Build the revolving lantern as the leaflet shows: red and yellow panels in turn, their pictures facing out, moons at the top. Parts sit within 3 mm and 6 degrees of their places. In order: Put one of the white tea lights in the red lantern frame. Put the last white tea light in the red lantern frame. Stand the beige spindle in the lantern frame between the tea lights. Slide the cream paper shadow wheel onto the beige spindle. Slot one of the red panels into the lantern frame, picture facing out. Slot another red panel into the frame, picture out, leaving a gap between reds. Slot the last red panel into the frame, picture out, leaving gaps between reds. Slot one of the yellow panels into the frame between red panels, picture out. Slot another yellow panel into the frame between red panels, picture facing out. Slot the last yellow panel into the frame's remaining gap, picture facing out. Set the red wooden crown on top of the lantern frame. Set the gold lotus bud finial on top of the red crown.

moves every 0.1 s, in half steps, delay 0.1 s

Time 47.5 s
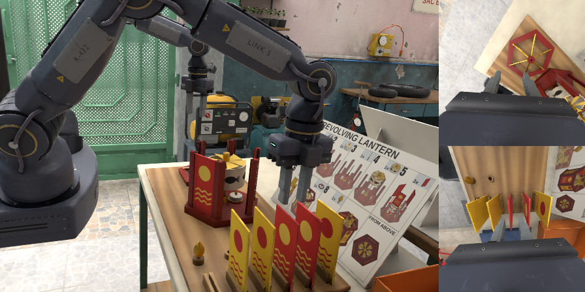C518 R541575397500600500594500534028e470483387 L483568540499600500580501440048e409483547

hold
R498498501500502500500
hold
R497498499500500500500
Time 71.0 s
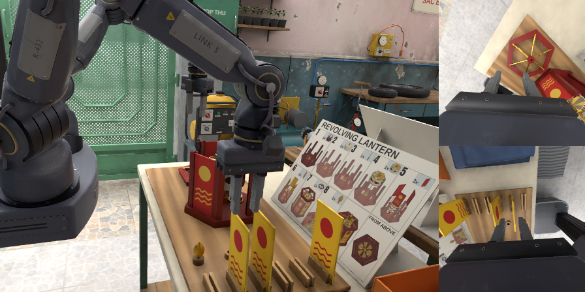C518 R517576388500600501406500466028e452478368 L483568540499600500580501440048e409483547

hold
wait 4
R496498502
hold
hold
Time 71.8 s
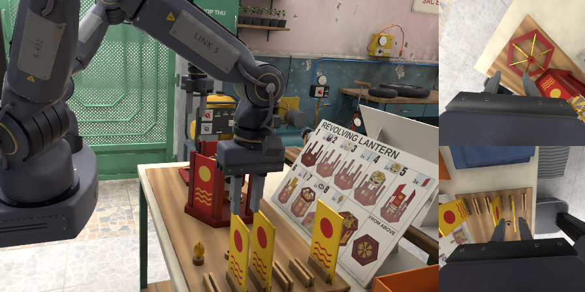C518 R517576389500600500406500466028e452478368 L483568540499600500580501440048e409483547

hold
R498508501
R498520501
R496534502
R496544500
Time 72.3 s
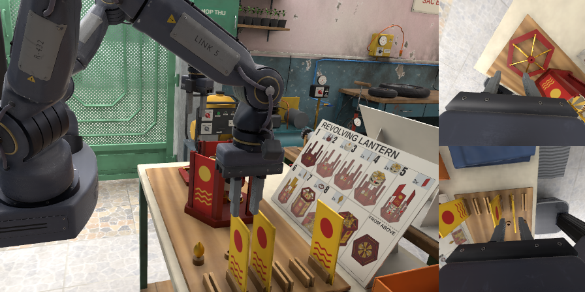C518 R517578389500600500406500466028e453478368 L483568540499600500580501440048e409483547

R497538499
R497526499
hold
hold
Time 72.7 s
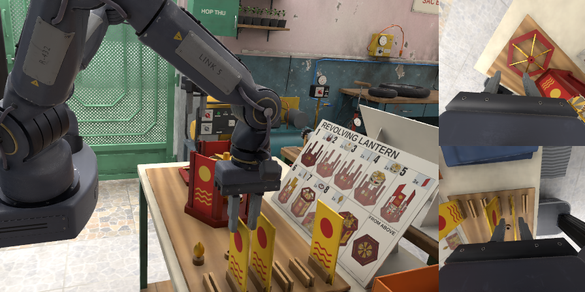C518 R517586389500600500406500466028e457481367 L483568540499600500580501440048e409483547

R498498501
R498500501500498500472
hold
hold
